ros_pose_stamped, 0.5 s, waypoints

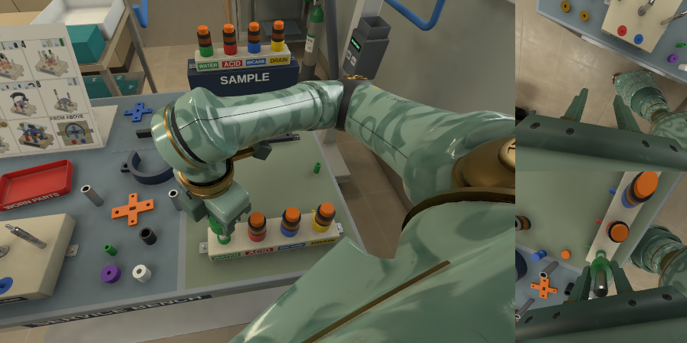R 325 -120 963, 1 0 -100, -99 -16 -1, 35. L 399 366 1082, 0 0 -100, -35 -94 0, 47. Base. Head -39 52. Camera 129 -47 1357, 48 -38 -79, -63 -78 0
right_pose: {position: {x: 0.3247, y: -0.1195, z: 0.9633}, orientation: {x: -0.761, y: 0.649, z: -0.001, w: 0.003}}
right_gripper: {position: 0.0353}
left_pose: {position: {x: 0.3987, y: 0.3658, z: 1.0824}, orientation: {x: 0.984, y: -0.175, z: -0.001, w: 0.002}}
left_gripper: {position: 0.0470}
base: {forward: 0.0000, left: 0.0000, turn_left: 0.000}
head: {pan: -0.676, tilt: 0.908}

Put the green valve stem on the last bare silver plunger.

right_pose: {position: {x: 0.3258, y: -0.1202, z: 0.9316}, orientation: {x: -0.761, y: 0.649, z: -0.001, w: 0.003}}
right_gripper: {position: 0.0245}
left_pose: {position: {x: 0.3987, y: 0.3657, z: 1.0824}, orientation: {x: 0.984, y: -0.175, z: -0.001, w: 0.002}}
